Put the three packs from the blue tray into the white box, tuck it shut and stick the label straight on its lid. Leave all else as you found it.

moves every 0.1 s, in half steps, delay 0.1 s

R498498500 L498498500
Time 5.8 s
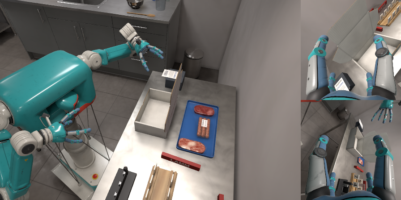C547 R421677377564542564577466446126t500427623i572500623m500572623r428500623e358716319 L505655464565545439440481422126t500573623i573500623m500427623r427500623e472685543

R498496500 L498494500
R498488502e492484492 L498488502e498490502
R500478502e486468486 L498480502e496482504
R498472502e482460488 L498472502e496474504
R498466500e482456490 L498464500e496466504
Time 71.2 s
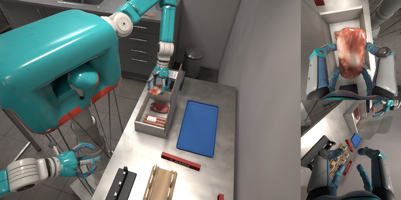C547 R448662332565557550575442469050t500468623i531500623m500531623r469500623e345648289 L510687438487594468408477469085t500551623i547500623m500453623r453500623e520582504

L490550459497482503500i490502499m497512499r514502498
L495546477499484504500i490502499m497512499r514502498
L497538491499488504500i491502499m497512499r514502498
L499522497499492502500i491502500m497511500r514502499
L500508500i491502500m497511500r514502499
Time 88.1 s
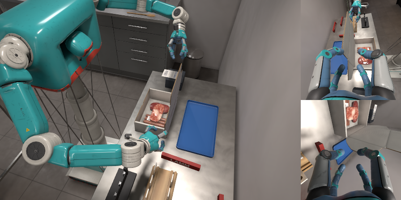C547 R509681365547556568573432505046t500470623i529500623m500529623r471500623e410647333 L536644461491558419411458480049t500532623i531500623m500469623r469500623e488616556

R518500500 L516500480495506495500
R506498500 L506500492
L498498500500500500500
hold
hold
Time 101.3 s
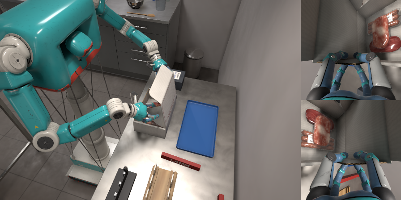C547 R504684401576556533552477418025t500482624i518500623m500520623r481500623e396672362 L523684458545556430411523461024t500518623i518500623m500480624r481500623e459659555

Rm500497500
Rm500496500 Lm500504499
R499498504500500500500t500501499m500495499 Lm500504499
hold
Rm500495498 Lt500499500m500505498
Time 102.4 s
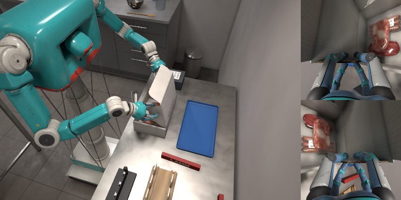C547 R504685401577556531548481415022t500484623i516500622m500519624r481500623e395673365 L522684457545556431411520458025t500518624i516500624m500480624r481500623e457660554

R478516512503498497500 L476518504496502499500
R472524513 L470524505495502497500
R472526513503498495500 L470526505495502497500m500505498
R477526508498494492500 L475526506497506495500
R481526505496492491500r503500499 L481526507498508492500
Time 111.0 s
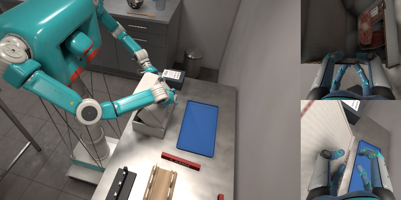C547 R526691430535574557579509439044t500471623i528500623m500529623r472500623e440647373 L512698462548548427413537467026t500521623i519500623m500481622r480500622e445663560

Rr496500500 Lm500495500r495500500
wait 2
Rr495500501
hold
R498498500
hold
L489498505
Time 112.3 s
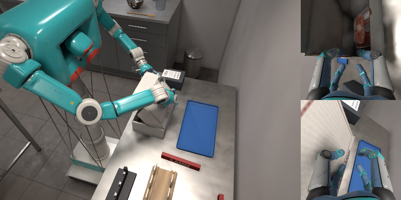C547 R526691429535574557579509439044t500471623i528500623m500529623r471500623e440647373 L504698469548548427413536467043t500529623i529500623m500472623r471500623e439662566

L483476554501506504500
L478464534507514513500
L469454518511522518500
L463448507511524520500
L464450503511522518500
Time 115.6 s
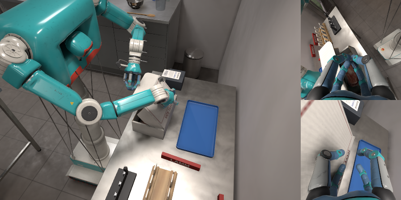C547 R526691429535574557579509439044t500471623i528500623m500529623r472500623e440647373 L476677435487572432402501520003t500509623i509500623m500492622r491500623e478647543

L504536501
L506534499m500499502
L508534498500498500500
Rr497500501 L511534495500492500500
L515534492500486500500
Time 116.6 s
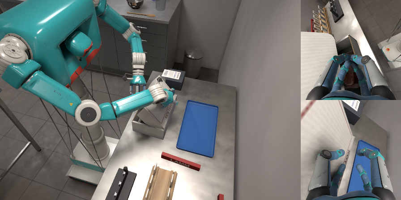C547 R526690429538574556580506440044t500471623i528500623m500529623r472500623e439648372 L485694433500571429400500501002t500509624i509500624m500493623r491500624e470656541

R493502504497500495500 L533498494489468499500e472524497
R493502504499502494500 L526494489489468497500m500496502
R493502504499502494500 L522490490487468497500
L519488493484470496500
Rr497500500 L513488495486476495500m500495501
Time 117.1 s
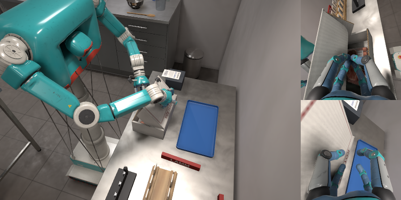C547 R525691430541573555579501439043t500472623i528500623m500529623r472500623e437650371 L494694431523563425404501471002t500509623i509500624m500493623r490500624e461663540

L508492498493486496500m500495501
Lm500495502
hold
L500496500m500494502
R495502503499500496500 L498498500m500494502
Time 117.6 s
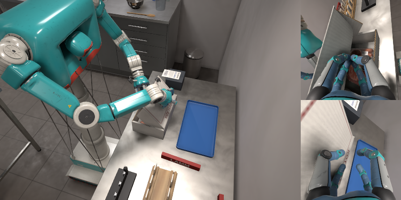C547 R525691430541573555579501439043t500472623i528500623m500529623r472500623e437650371 L495693431531559425407501463002t500509623i509500624m500493623r490500624e454667539

R491504504496500491500t500499501 L489504505498494499500
R485506506492500484500 L478512510495490497500m500494503
R481508507493500479500 L474516511495492497500
R481508507492500477500t500499500 L479514507495498497500
R483510506493502479500 L484516504495500497500
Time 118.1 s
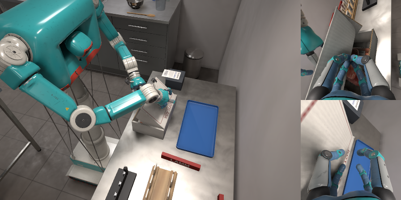C547 R523691431549570552579489440044t500471624i528500623m500529623r472500623e433653369 L491696432536556425409502458005t500509623i509500624m500491624r491500624e446671539

R483512506493502479500 L484516504493500498500
R483512506492500477500 L484514504493502498500m500497501
R485512506492500477500t500500499r496500501 L487514505495502497500m500498501
R485514506493500479500 L489512505
R485514506493500479500 L490510502
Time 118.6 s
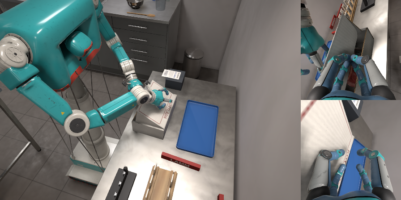C547 R520693432563562547575470441044t500472623i528500623m500529623r472500623e425660368 L487701434537551423409501458005t500509624i509500624m500491624r491500624e440673542

R485514506493500479500 L492508502m500498501
R487514505493500481500t500498500 L492508502
R490512502495500487500 L494504501m500498500
R494508501r496500501
hold
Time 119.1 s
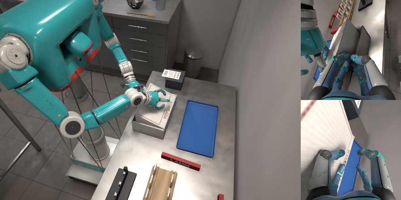C547 R518695433571554544569456443043t500472623i528500623m500529623r472500623e419664370 L485703435537551423409501458003t500509624i509500624m500492623r491500624e437673542

Rt500497501
L498494500
L474488521
L458480546e469492551
L483474562504508493500m500499501
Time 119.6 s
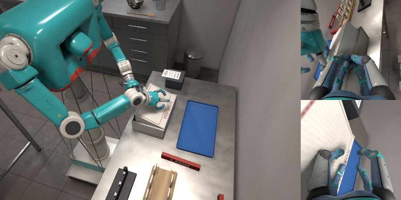C547 R518695432571554544569455443045t500470623i528500623m500529623r472500623e418665370 L481701439537551422409502458005t500509624i509500624m500490624r491500624e433673548

R496504501500502498500t500501500 L527468567511516487500m500501500
R496506501499502496500 L563464569514520482500
R494508501498500492500 L577462567514520482500m500502499
R492512502496500484500r495500501 L576462563514520482500
R491514504495500481500 L570464559514518482500
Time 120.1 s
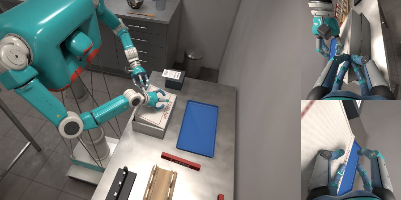C547 R517696433574552543567451444044t500471623i528500623m500529623r472500623e417666371 L493693456533555423406518473005t500509624i509500624m500491624r491500624e449659563

R491516504493500479500 L562470550511514485500
R491516504493500479500 L552474543510512489500e556416527
R492516502493500479500 L542480535508510492500
R492516502496502483500 L532484527506508492500
R496510501498502490500r495500500 L516492515
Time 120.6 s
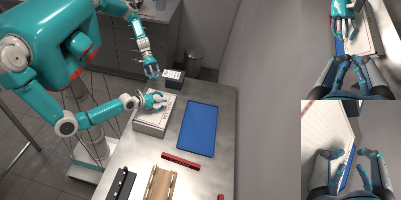C547 R515699434583538540555435448044t500471623i528500623m500529623r472500623e408671377 L508686468530558425406532487004t500509624i509500624m500491623r491500624e467634573

R498506500499500496500 L505496505
hold
hold
Rr495500501
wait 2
L498500499
hold
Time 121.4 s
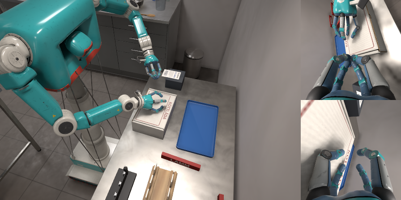C547 R515700434584537539554433449044t500471623i528500623m500529623r471500623e407672377 L509686469530558425406532488004t500509624i509500624m500491623r491500624e468633574

L498498500
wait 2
R498506499
R498510499501500498500
R496514499499500496500
R494516501r494500502
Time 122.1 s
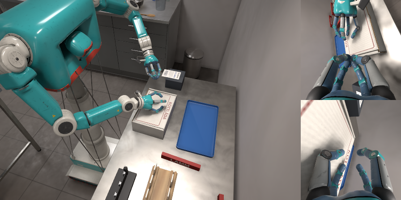C547 R515700434585536540553432449044t500471623i528500623m500529623r472500623e407672378 L509686469530558425406532488004t500509624i509500624m500491623r491500624e468633574

R494520501500502498500
R500498500500500500500
hold
Rr493500501
hold
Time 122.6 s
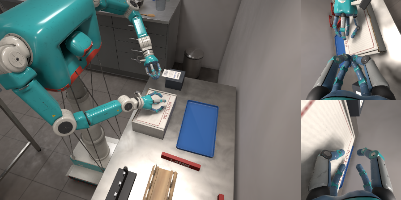C547 R514700434585535539552430450044t500471623i528500623m500529623r470500624e406672378 L509686469530558425406532488004t500509624i509500624m500491623r491500624e468633574

Rr495500500
hold
R500498498500500502500t500504500i497500500m500497500r502500500
R501484498503498512500t500512500i488500500m500489500r512500500
R501464496505496521500t500513500i488500500m500488500r513500500
R496456491507492527500t500513500i487500500m500488500r514500499
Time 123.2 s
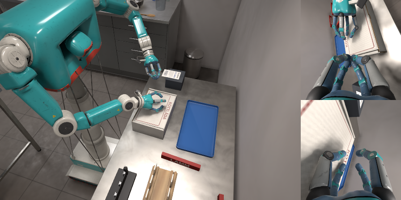C547 R515697433581541541558436450027t500481624i521500624m500521623r478500624e409670374 L509686469530558425406532488004t500509624i509500624m500491623r491500624e468633574

R485462483508492531500t500506500m500488500r510500499
R477472473508492533500t500506499i494500499m500494499r507500499
R468482465508490533500t500502499m500496499
R465490459508490533500t500505498i493500497m500495497r506500497e515460430
R463494458508490533500t500501500i498500500m500498500r502500500
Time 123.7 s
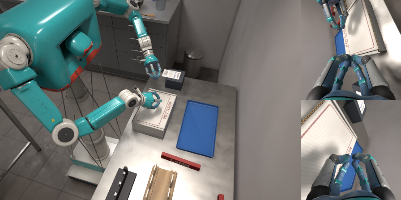C547 R509692427564558549576457451009t500489623i512500623m500511623r488500623e415663360 L509686469530558425406532488004t500509624i509500624m500491623r491500624e468633574

R462496456506492533500t500503499i496500498m500496498r505500498
R462496456506492533500t500507496i490500494m500489494r511500494
R465496457508492533500t500501500i499500500m500499500r501500500
R465496459508492533500t500501500i498500500m500499500r501500500
R468496465507492529500
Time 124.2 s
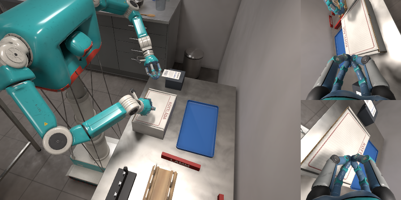C547 R499692415540571558588486455003t500492622i508500622m500508622r492500622e417654345 L509686469530558425406532488004t500509624i509500624m500491623r491500624e468633574

R474496471506494523500t500499501i501500501m500501501r499500501
R486496485503496514500
R495498495m500501501r499500501
hold
hold
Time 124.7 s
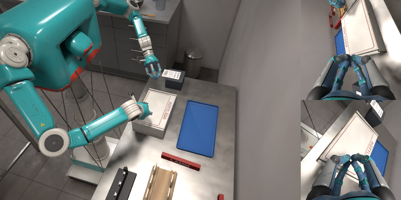C547 R494692410527574561591501459006t500490623i509500623m500510623r490500623e417650341 L509686469530558425406532488004t500509624i509500624m500491623r491500624e468633574

R508498500 L496500516496496493500t500503500i502500500m500498500r498500500
R516500500 L492504535494494485500t500511500i511500500m500489500r489500500
R520500499 L487510563493492481500t500519500i519500500m500481500r481500500
R520500499 L484514584493492479500t500518500i519500500m500481500r481500500
R520500499 L481518596492490477500
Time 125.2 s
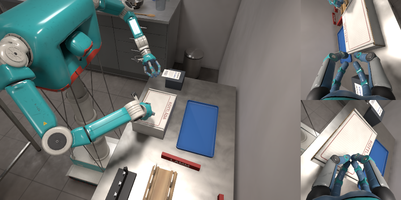C547 R498692410527574561591501459006t500490623i509500623m500510623r490500623e419650343 L507688479539552424411541482029t500522624i521500624m500480623r479500624e458636579

R518500500 L481518598490490476500
R520500499 L489526596486490477500
R520500499 L498534591484490477500
R520500499 L508542582484492479500m500499500
R520500499 L516548570485492481500
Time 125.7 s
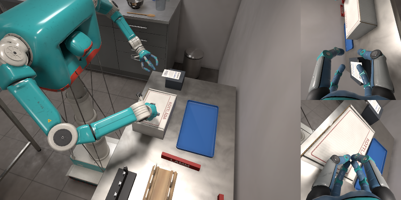C547 R504693409527574561591501459006t500490623i509500623m500510623r490500623e423649346 L505695504555533423423556470047t500530624i530500624m500470623r470500624e434639589

R522500499 L521546552485494483500
R520500499 L526540537488494486500
R520502497 L528532520492496492500
R518502498 L524524506497498495500
R512498499 L515510500
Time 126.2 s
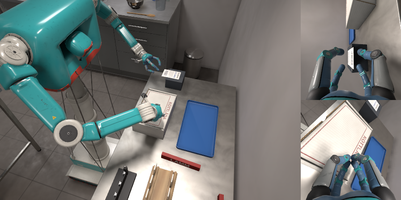C547 R509694409527574561591501459006t500490623i509500623m500510623r490500623e427648349 L511706515561518423432562460047t500530624i530500624m500469623r470500624e431647584

L504502499
hold
R496498501
hold
hold
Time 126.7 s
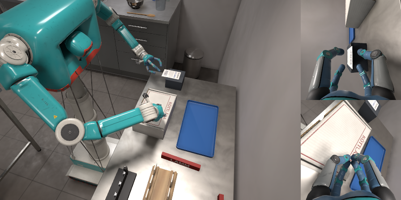C547 R510694409527574561591501459006t500490623i509500623m500510623r490500623e428648350 L513707515562518423432562460047t500530624i530500624m500469623r470500624e433649582

L500496502
hold
hold
hold
L514504490500504500500t500494500i494500500m500505500r506500500
L528510481500506500500
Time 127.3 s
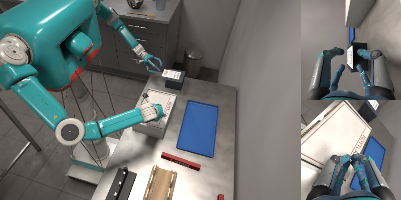C547 R510694409527574561591501459006t500490623i509500623m500510623r490500623e428648350 L513707515561518423432562461047t500530624i530500624m500469623r470500624e433649583

L538508478t500494500i494500500m500505500r506500500
L538504480500502500500t500494500i494500500m500505500r506500500
L533500485500502500500t500494500i494500500m500505500r506500500
L528498489t500494500i493500500m500505500r506500500
L515498494t500494500i493500500m500506500r506500500
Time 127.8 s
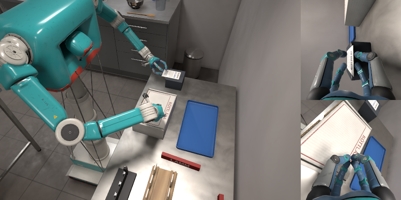C547 R510694409527574561591501459006t500490623i509500623m500510623r490500623e428648350 L523709510559518421431562463028t500519624i520500624m500478623r480500624e444651576

Lt500494499i493500499m500506499r506500499
L500498500t500494499i493500499m500506499r507500499
Lt500495500i494500500m500505500r506500500
Lt500496500i495500500m500504500r505500500
Lt500496500i494500500m500504500r505500500
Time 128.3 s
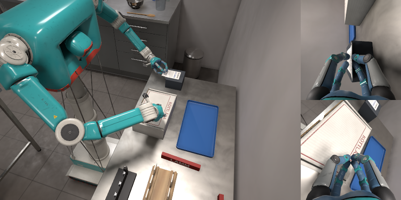C547 R510694409527574561591501459006t500490623i509500623m500510623r490500623e428648350 L524709509559518421431562463013t500511623i512500624m500485623r487500623e444651576

Lt500495500i494500500m500505500r506500500
Lt500495500i494500500m500505500r506500500
Lt500500499i499500499m500505500r506500500
Lt500501499m500505500r506500499
Lm500505500
